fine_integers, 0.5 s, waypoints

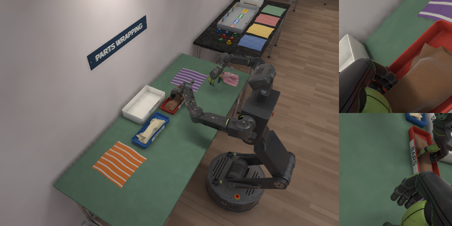R 413 -259 137, -9 -15 -99, 50 85 -17, 37, tips 15 21 124, 21 73 125, 4 73 125, -12 74 121, -28 75 109. L 651 -44 27, 0 0 -100, -99 17 0, 46, tips 20 -10 125, 22 -72 127, 5 -70 127, -13 -68 121, -28 -60 109. Base. Camera -76 1225 1407, 37 -58 -73, -85 -52 -1
41289,-25871,13658,-8087,-29788,2535,3749,1487,2064,12401,2107,7339,12506,366,7288,12541,-1225,7368,12146,-2760,7526,10915,65126,-4410,2749,20238,-24000,-42,4552,2034,-1015,12494,2198,-7166,12666,467,-6968,12666,-1271,-6754,12142,-2758,-6005,10939,0,0,0

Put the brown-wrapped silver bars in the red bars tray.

41330,-25874,13644,-8089,-29787,2530,3737,1482,2075,12401,2109,7333,12508,369,7282,12544,-1222,7373,12143,-2734,7529,10943,64906,-4377,2388,20324,-23899,-56,6861,1388,-470,12397,2094,-8834,12492,393,-8858,12498,-1270,-8777,12153,-2719,-8631,10945,0,0,0
